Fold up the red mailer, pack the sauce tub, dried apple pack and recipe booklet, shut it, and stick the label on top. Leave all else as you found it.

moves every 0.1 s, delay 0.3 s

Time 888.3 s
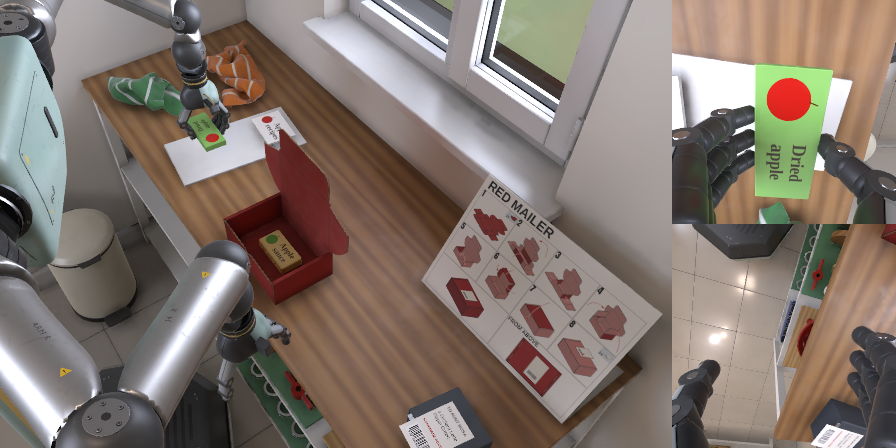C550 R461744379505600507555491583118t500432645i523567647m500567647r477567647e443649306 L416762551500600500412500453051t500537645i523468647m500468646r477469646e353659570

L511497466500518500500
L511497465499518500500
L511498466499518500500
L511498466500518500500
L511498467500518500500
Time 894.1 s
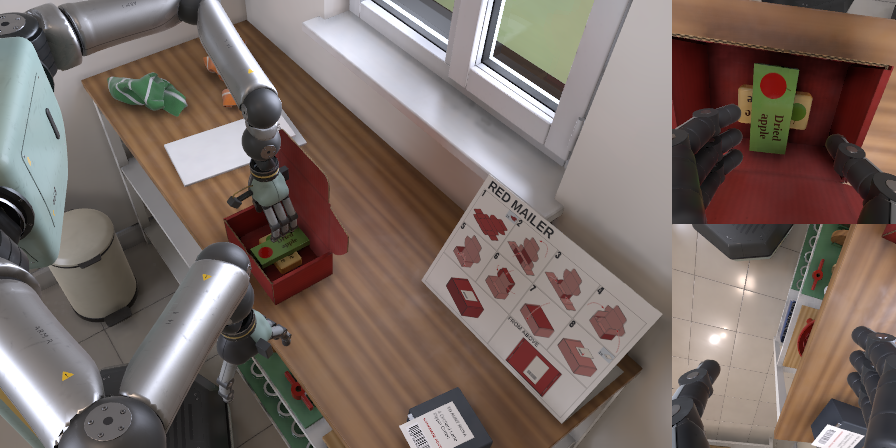C550 R461744379504600508555491583118t500432645i523567647m500567647r477567647e443649306 L458760482500600500434500575079t500549645i523453647m500453647r477453647e423659540

L459500549500479501500t500511500i500491500m500491500r500491500e448497536
L463500551500479500500i500494500m500494500
L474500555500479500500
L485500559500479500500
L497501562500479500500
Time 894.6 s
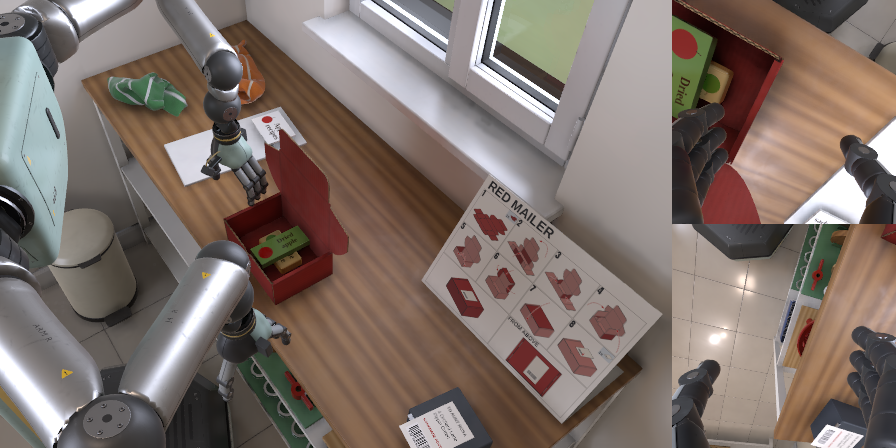C550 R461744379504600508555491583118t500432645i523567647m500567647r477567647e443649306 L436759509500600500411500545107t500563646i523438647m500438647r477438647e394659562

L506502561500480501500
L513504559501481501500
L518506559501480500500t500499500e500499500
L522507557501480500500e509498498
L523508555500480500500e517501496
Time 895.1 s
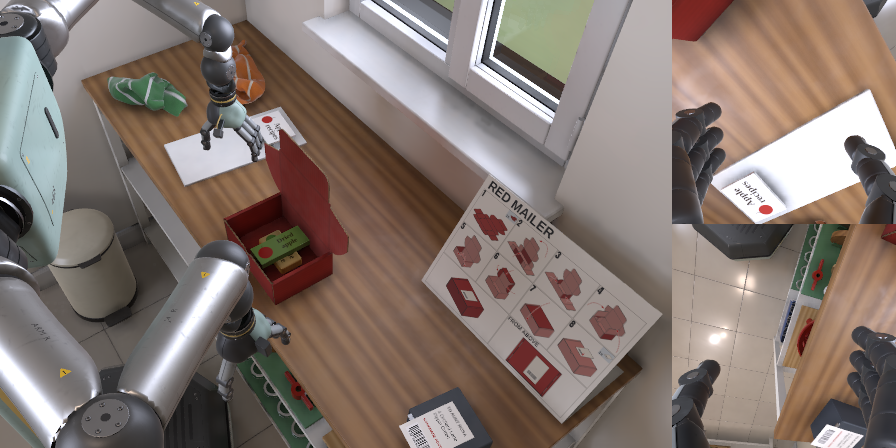C550 R461744379505600508555491583118t500432645i523567647m500567647r477567647e443649306 L435761542500600499400500508110t500566645i523437647m500437647r477438647e374659568

L523508555500480499500
L523508556501480499500
L522512554501482500500
L520516547501484500500
L512524529501490499500
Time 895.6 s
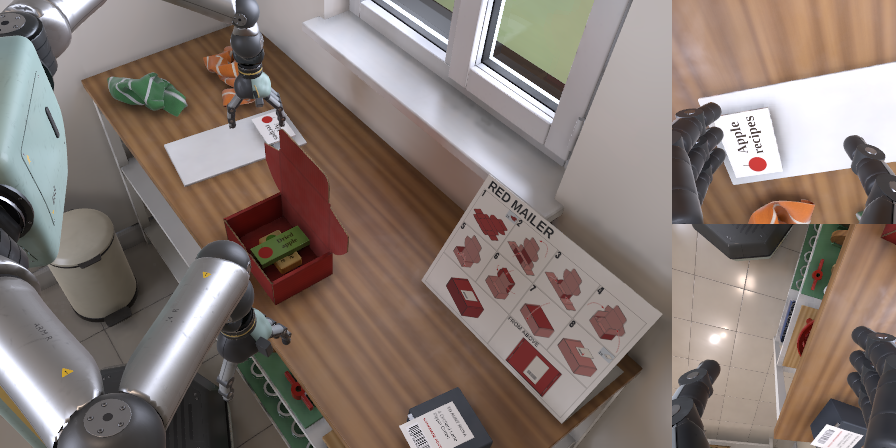C550 R461744379505600507555491583118t500432645i523567647m500567647r477567647e443649306 L448766574500600499405500469109t500565645i523437647m500437647r477438647e382660566

L504529510501495499500
L500519501
L499505499
hold
hold
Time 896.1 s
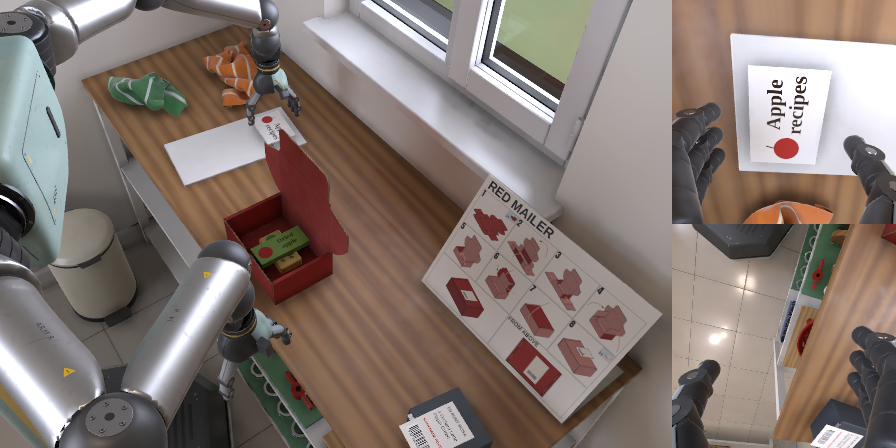C550 R461744379504600507555491583118t500432645i523567647m500567647r477567647e443649306 L454777588500600499411500454109t500564645i523437647m500437647r477438647e395669560

hold
hold
L500499498
hold
hold
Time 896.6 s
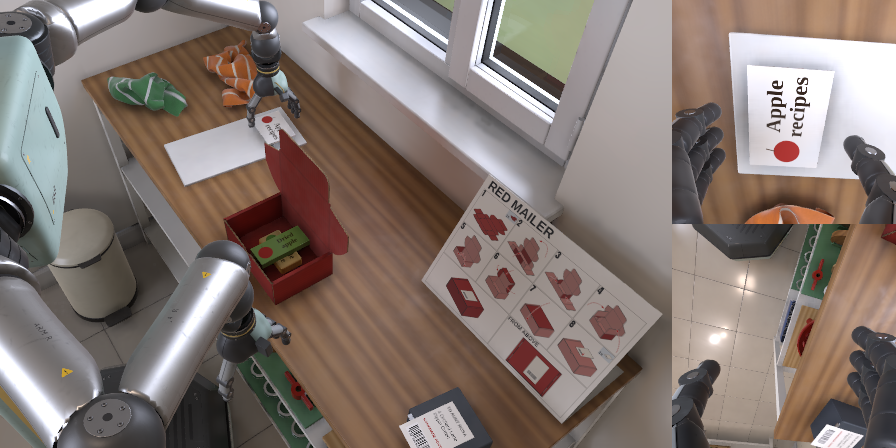C550 R461744379504600507555491583118t500432645i523567647m500567647r477567647e443649306 L454778588500600500411500454109t500564645i523437647m500437647r477438647e395669560

hold
L498508499
L498518499500499501500
L498521499
L499517498
L499509498
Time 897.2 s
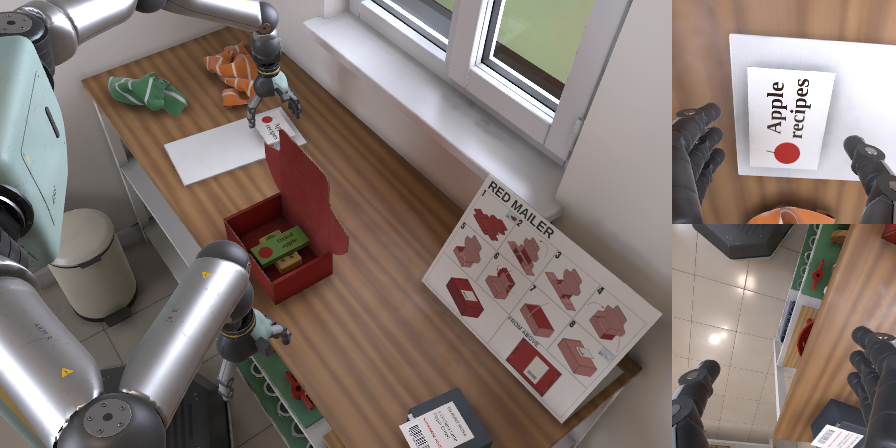C550 R461744379505600507555491583118t500432645i523567647m500567647r477567647e443649306 L454780588500600500411500454109t500564645i523437647m500437647r477438647e397671559

L499502499
hold
hold
hold
L499501499
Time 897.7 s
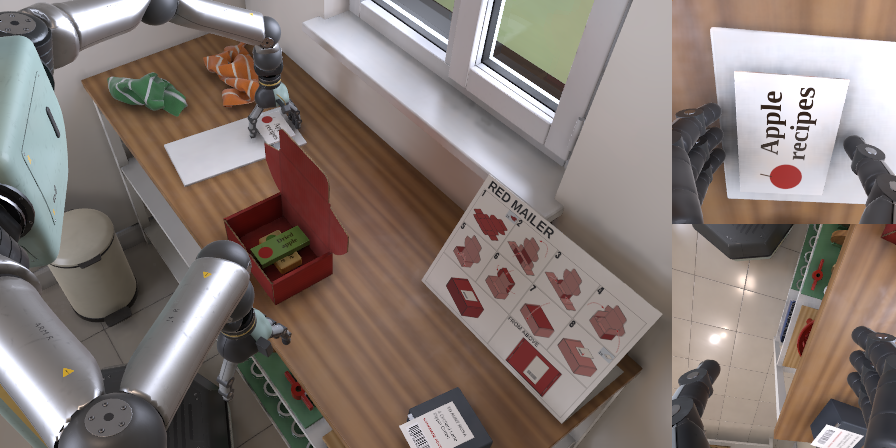C550 R461744379504600507555491583118t500432645i523567647m500567647r477567647e443649306 L454787588500600500412499453109t500564645i523437647m500437647r477438647e398674557

L499503499
L499505499e506501496
L499498499e502501498
Lr500499500
hold
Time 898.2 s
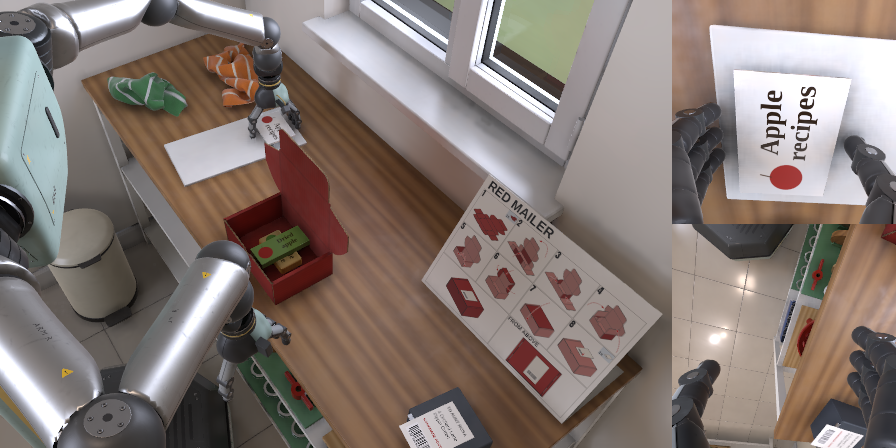C550 R461744379505600508555491583118t500432645i523567647m500567647r477567647e443649306 L454787588500600500412500453110t500565645i523437647m500437647r477437647e399674557

hold
hold
hold
Lt500497500i500503500m500503500r500503500
L498498499t500493500i500506500m500507500r500507500
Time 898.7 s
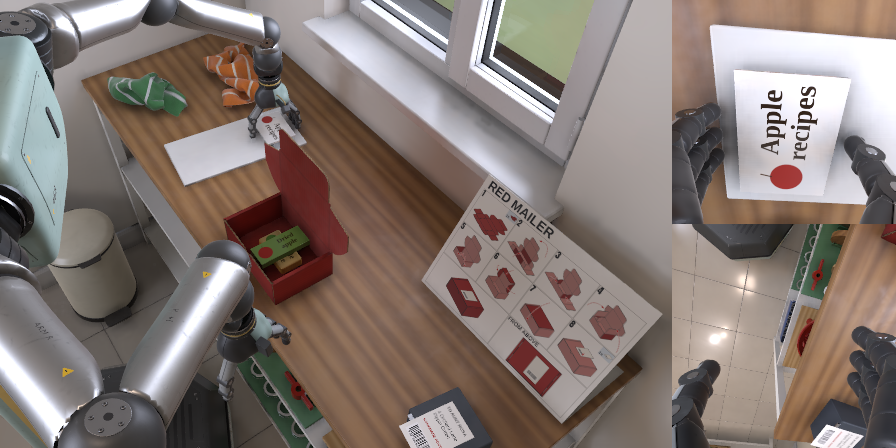C550 R461744379504600507555491583118t500432645i523567647m500567647r477567647e443649306 L454787588500600500412500453110t500565645i523437647m500437647r477437647e398675557

Lt500490500i500509500m500510500r500510500
L499499499t500490500i500511500m500511500r500511500
Li500499500m500499500r500499500
Lt500494500r500497500
Lt500494500
Lt500496500i500499500m500500499r500501500
